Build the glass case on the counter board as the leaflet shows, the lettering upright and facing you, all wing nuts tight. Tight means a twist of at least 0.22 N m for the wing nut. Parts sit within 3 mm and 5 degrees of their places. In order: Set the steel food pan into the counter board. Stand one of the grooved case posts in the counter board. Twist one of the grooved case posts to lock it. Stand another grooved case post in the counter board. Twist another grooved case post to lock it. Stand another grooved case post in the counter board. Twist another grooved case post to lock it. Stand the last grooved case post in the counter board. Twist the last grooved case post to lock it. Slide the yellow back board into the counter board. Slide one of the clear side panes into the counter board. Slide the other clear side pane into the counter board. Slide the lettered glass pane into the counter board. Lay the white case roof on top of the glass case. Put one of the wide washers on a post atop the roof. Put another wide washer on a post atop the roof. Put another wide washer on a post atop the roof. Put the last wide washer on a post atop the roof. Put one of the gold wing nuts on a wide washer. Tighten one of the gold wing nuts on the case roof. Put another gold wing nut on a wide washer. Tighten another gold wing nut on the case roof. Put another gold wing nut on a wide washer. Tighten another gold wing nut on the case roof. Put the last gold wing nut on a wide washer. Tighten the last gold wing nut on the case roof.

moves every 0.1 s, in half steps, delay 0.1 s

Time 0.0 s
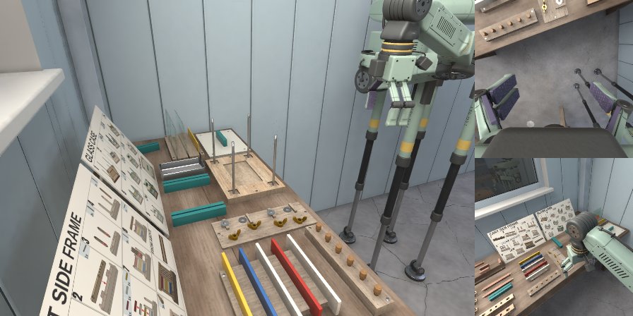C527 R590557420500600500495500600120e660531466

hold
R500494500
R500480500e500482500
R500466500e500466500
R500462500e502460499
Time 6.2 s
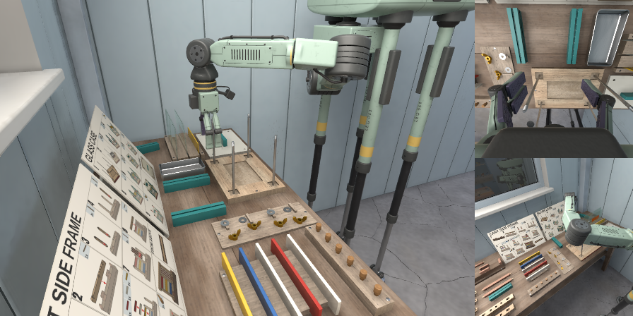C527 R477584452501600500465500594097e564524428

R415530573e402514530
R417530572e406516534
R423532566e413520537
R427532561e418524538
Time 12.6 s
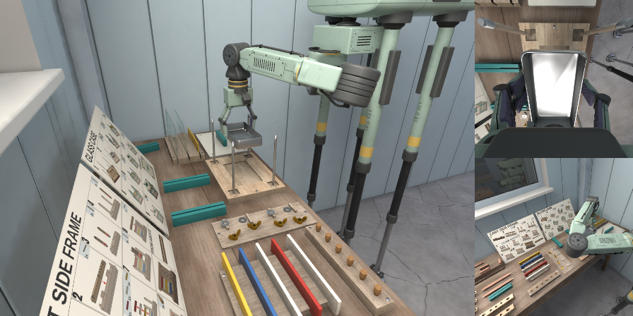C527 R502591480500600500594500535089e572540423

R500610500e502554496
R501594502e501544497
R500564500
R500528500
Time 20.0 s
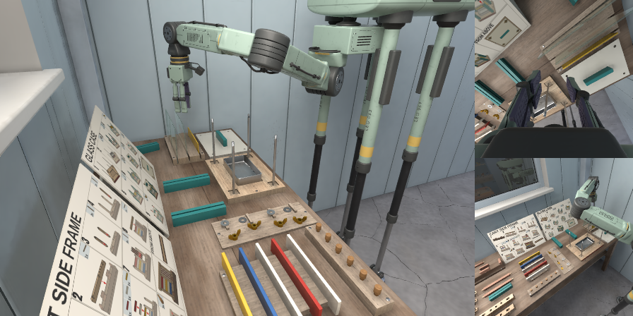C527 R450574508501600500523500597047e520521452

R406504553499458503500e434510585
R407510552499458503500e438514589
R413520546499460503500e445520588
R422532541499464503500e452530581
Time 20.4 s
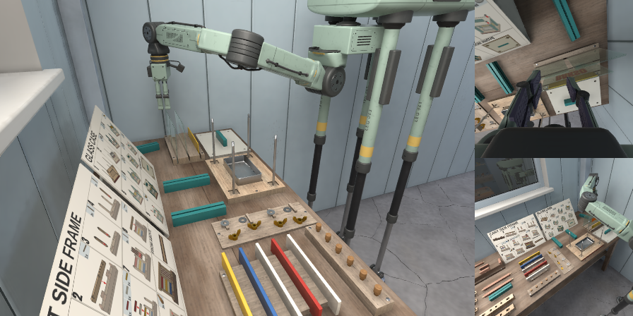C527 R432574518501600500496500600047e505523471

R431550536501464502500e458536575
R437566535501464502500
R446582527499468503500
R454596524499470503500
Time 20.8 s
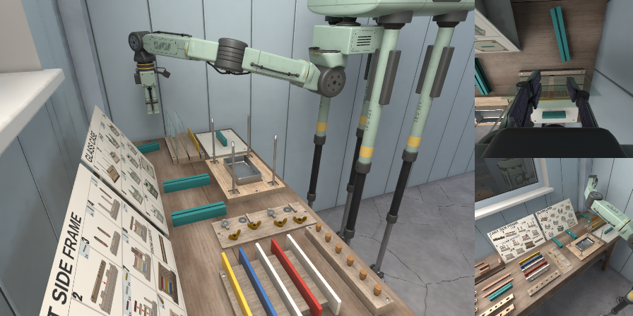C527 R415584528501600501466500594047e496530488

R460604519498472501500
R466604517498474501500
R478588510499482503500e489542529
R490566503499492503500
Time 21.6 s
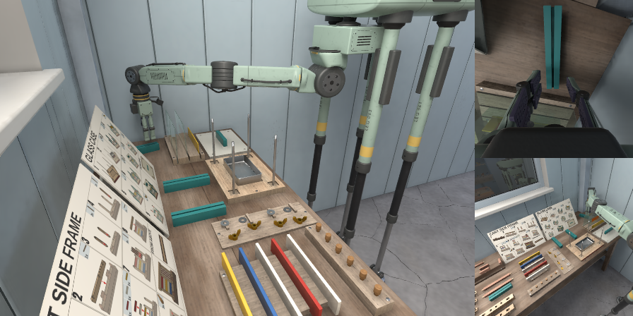C527 R405612533500600500445500583047e490547502

hold
hold
hold
R502514499
R501528497
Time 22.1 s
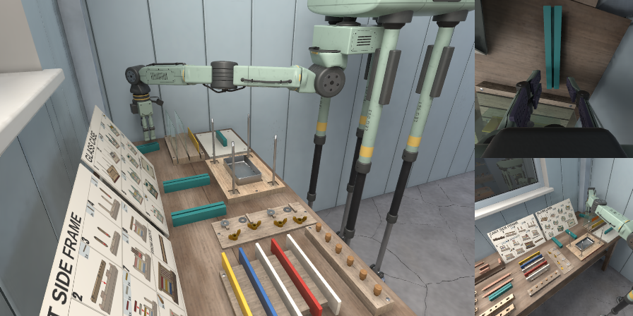C527 R405612533500600500445500584047e490547502

R501544497
R501550497
R502546499
R500534500
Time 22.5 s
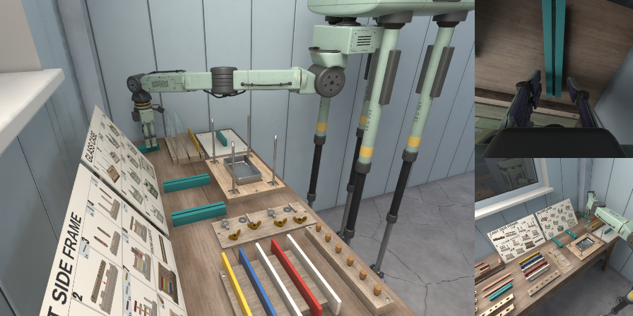C527 R405620532500600500445500584047e490551501

R500522500
R500516500
R499508498
hold
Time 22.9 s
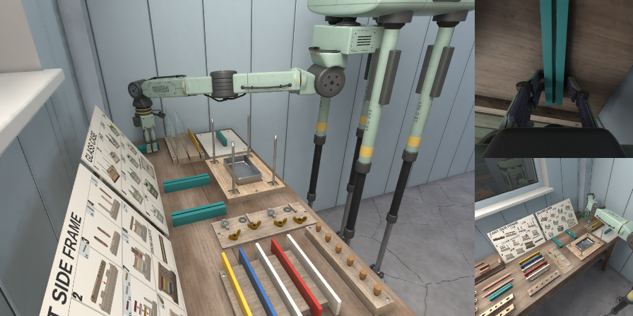C527 R406626532500600500445500584047e490554501

hold
R500500500500500500460
R500500500500500500460
R500500500500500500460
R500500500500500500460
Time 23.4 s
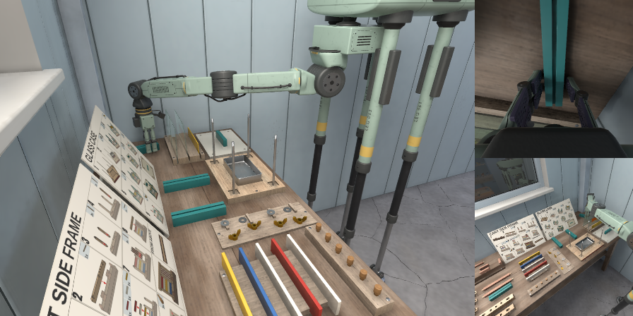C527 R405626532500600500445500584044e490554501

hold
hold
hold
hold
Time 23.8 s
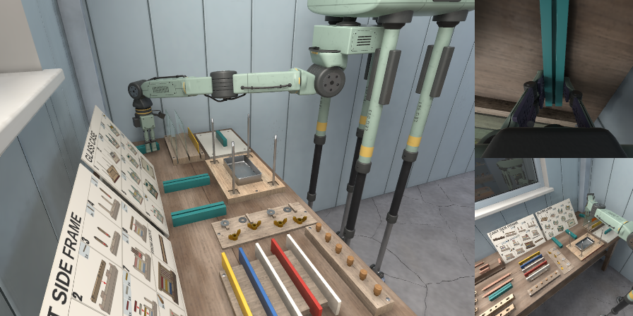C527 R405626532500600500445500584029e490554501

hold
hold
R500474500
R500446500
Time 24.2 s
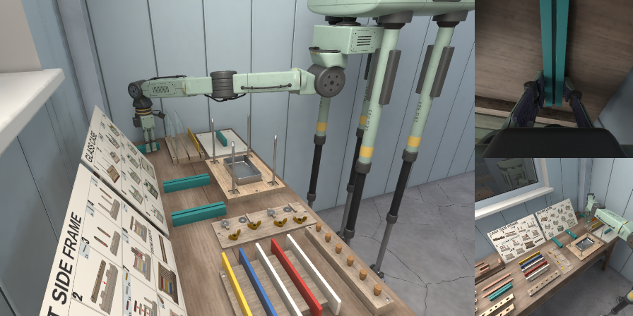C527 R405626532500600500445500584029e490554501

R500410500e501450497
R501392502e504440502
R500380500e503440510
R500382500e505446520
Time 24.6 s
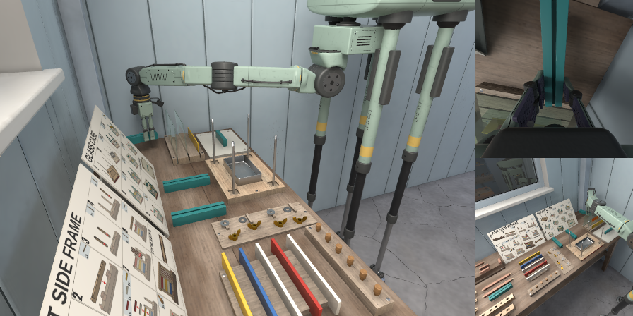C527 R405610532500600500445500583029e490545500

R500380500
R501386502
R500404500
R500432500
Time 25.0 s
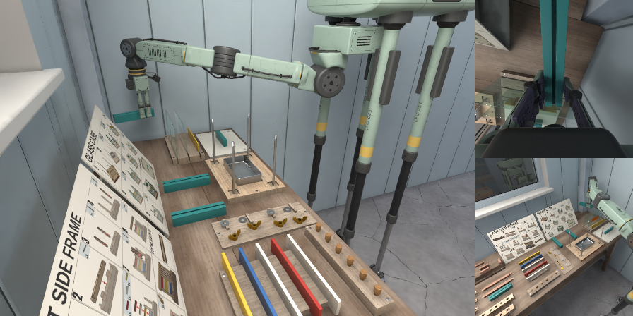C527 R405585532500600500445500583029e491535505

R500464500
hold
R500500500
hold
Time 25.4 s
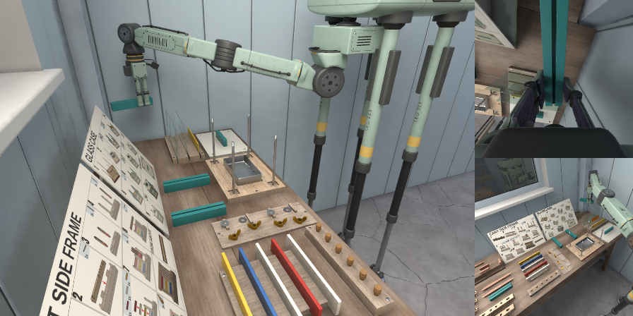C527 R406576532500600500445500584029e492532511

hold
B499502500
B497506500
B496511500
B495516500
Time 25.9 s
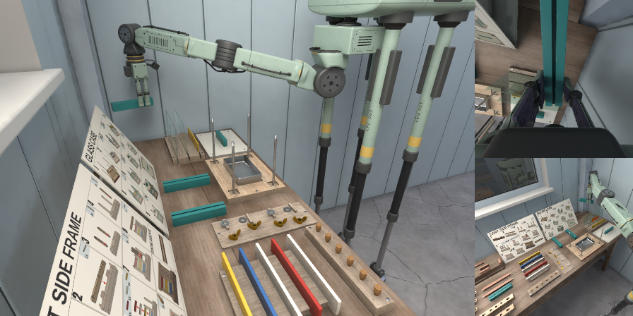C527 R407576531500600500445500584029e493532510

B494521500
B492525500
R500498500 B490529500
B489531500
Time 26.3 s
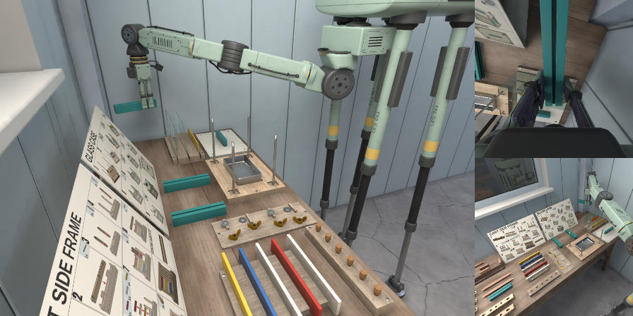C527 R413576523500600500445500584029e498532504

B489534500
B488537500
B487540500
B486543500
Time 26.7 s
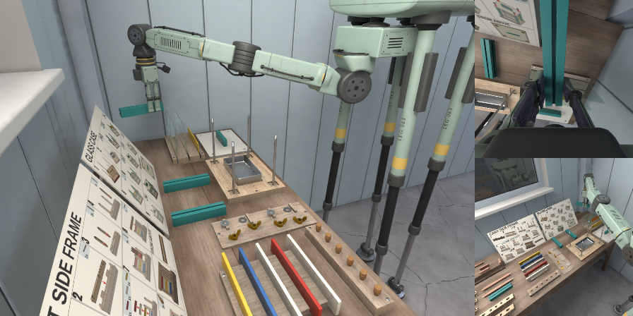C527 R422576511500600500445500584029e507532492

B486545500
B486545500
B485545500
B485544500
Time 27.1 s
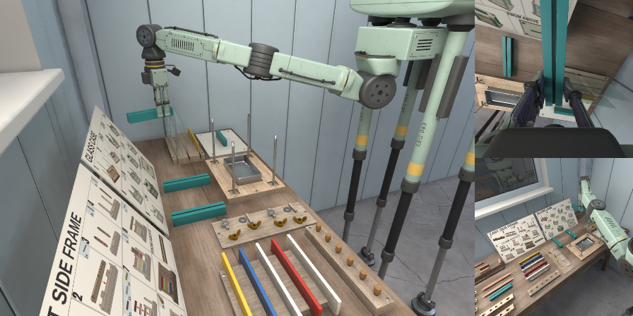C527 R435576496500600500445500583029e519532477

B486544500
B486543500
B486542501
B486540501
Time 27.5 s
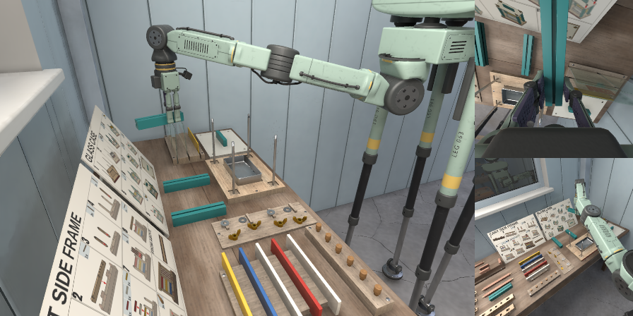C527 R447576481500600500445500583029e531532462

B488539500
B489536500
B490532500
B491527500
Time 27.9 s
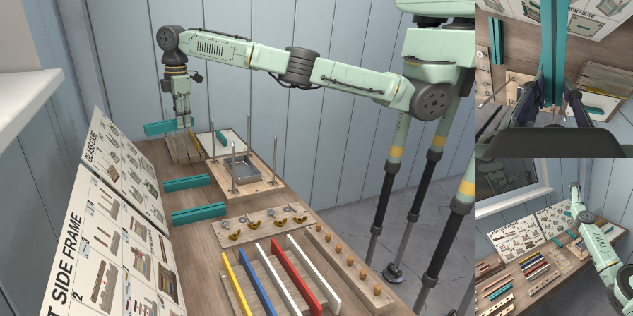C527 R457576467500600500445500583029e542532448

B492524500
B493520500
B494517500
B496511500
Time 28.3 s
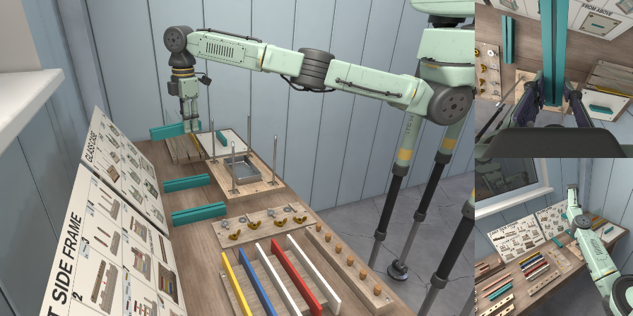C527 R463576460500600500445500583029e549532439

B498507500
hold
hold
hold
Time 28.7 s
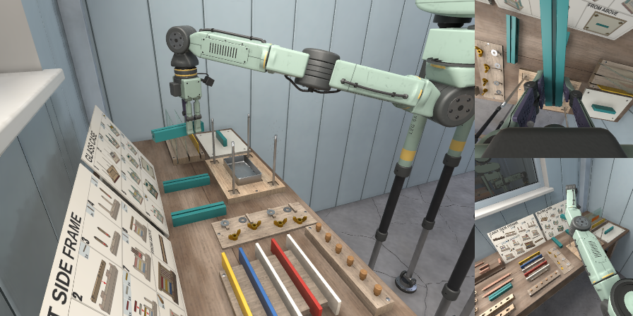C527 R465576457500600500445500583029e551532437

hold
hold
hold
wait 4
R507502519490514499500
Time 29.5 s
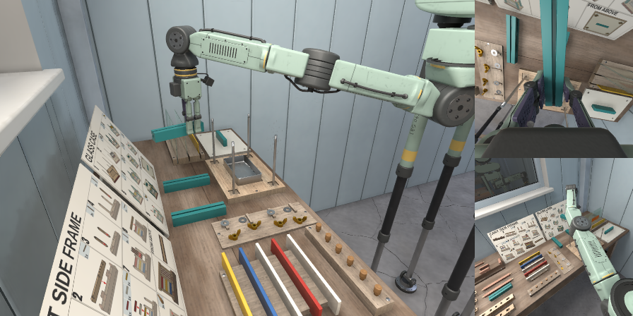C527 R465576457500600500445500583029e551532437

R515504538477532500500
R523504556462554499500
R526500561451570496500
R524496558446578490500
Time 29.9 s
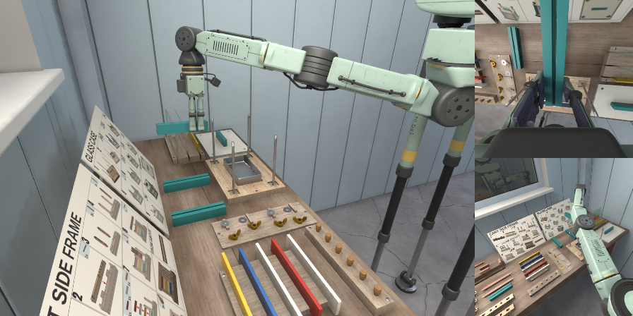C527 R468576466498598481470517594029e552531442

R523492547444580487500
R518486536443578482500e514490548
R514480529444574479500e514484543
R514474529441572474500e515486545
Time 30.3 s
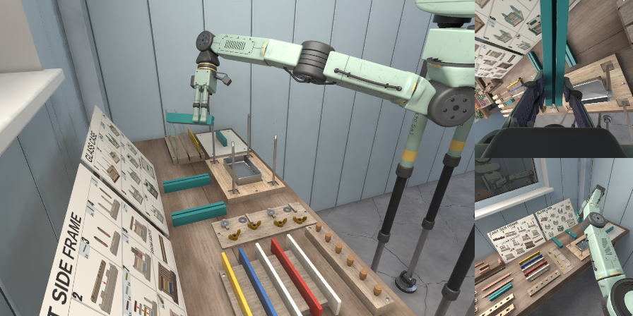C527 R472575475488584447526554580029e553530453

R512470528439570471500e514488540
R508464525438564469500e513490539
R509458527436560466500e515488538
R510456529432554463500e517488537
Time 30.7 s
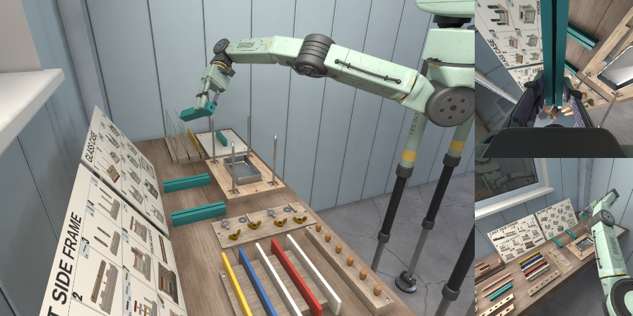C527 R474569480473563427565568534029e556527462

R509452532428550461500e517488537
R511448535426544460500e514494531
R514444540423540459500e512496525
R515444542423532459500e511498519
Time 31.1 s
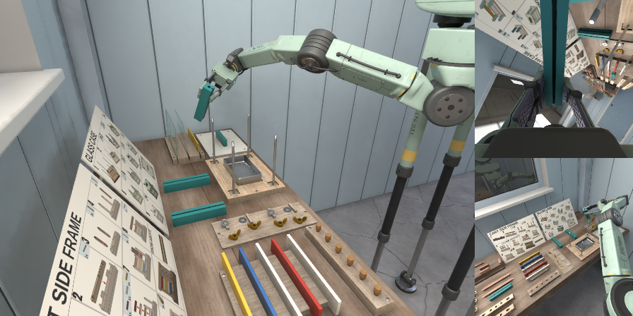C527 R477557488455528415585543469029e559524469

R514450540425528463500e506496515
R510478529445518474500e503500510
R505506513471510487500e498506504
R500514504490504494500
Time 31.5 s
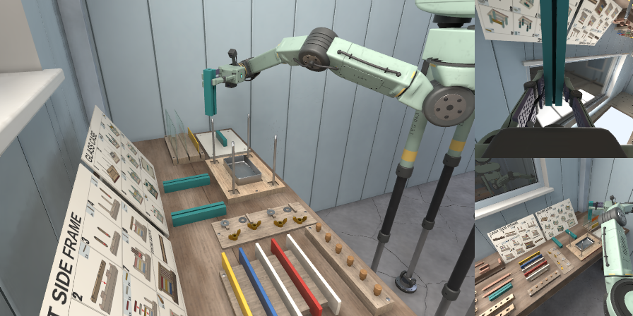C527 R479550495444501417583502444029e561524472

hold
hold
hold
hold
hold
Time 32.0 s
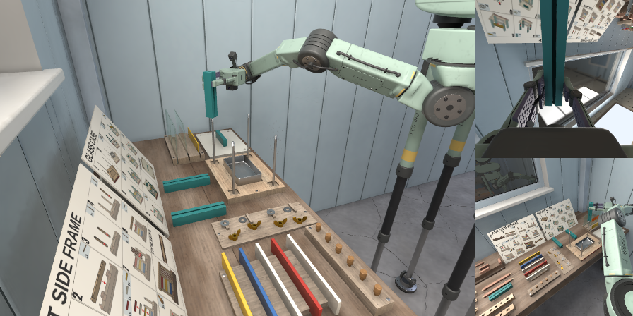C527 R479551495443500418582500443029e561525472

hold
R502502499
R503506498
R503508498
R502510499
R500510500
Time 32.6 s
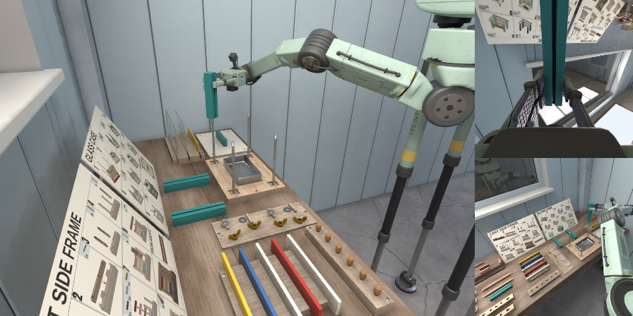C527 R480552495443500418582500443029e560525472

R500510500
R500510500
hold
hold
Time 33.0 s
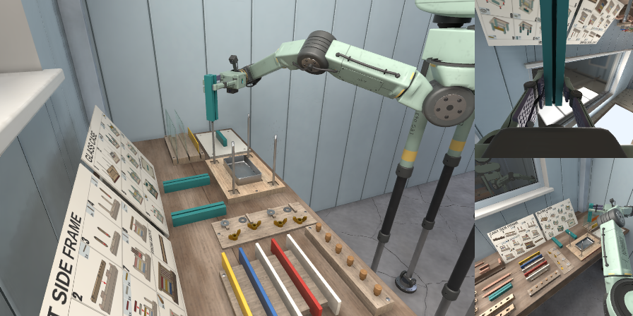C527 R480554495443500418582500443029e560526472

hold
R500518500
R500540500
R500568500e494534510
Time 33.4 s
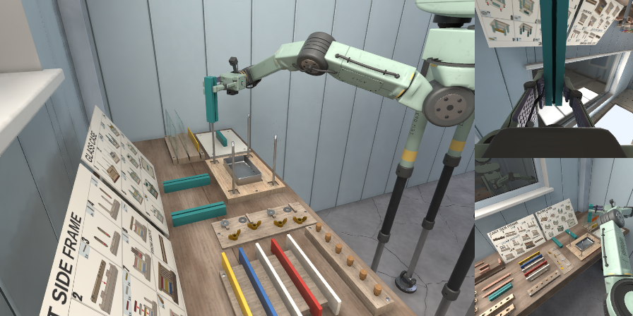C527 R480556495443500418582500443029e560527472

R498598501e492550518
R498604501
R503592501
R502590499
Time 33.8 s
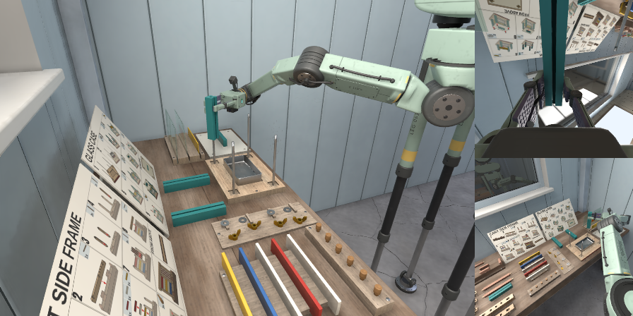C527 R480574495443500418582500443029e558536475

R500594500
R500582500
R502566499e505544516
R502544499
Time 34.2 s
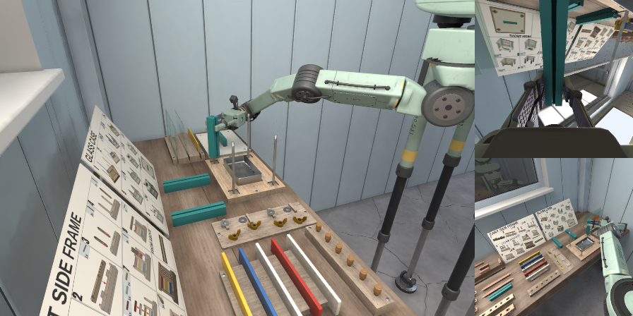C527 R480592495443500418582500443029e558549477

R500524500
R499508498
hold
hold
